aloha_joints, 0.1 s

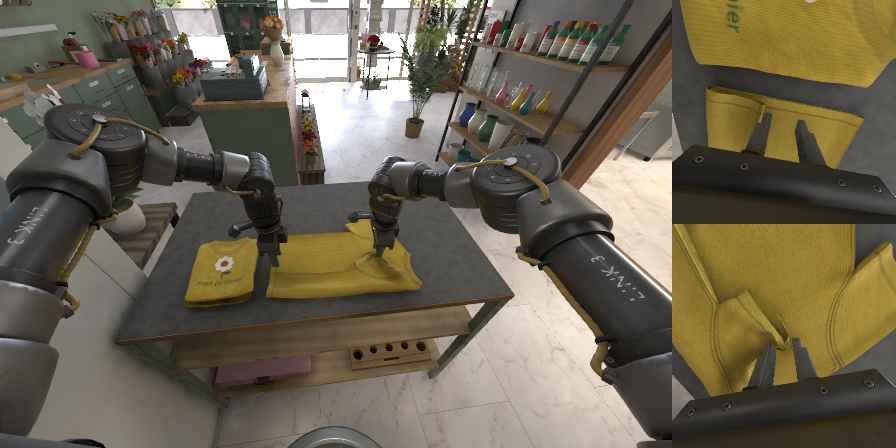R joints 94 -1 -123 59 -60 16 -124, 640 -73 830, 8 1 -100, 98 15 8, 25. L joints 102 23 -127 89 -58 11 75, 569 229 843, 0 -1 -100, 99 15 0, 33. Torso joints 702. Base. Camera 133 8 1403, 73 7 -68, 10 -100 0
[1.774, 0.393, -2.209, 1.553, -1.009, 0.199, 1.310, 0.30, 1.647, -0.024, -2.144, 1.031, -1.051, 0.282, -2.164, 0.22, 0.702, 0.000, 0.000, 0.000]

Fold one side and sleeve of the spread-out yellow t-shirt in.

[1.774, 0.392, -2.209, 1.553, -1.009, 0.199, 1.310, 0.30, 1.647, -0.009, -2.137, 1.049, -1.028, 0.245, -2.157, 0.22, 0.702, 0.000, 0.000, 0.000]
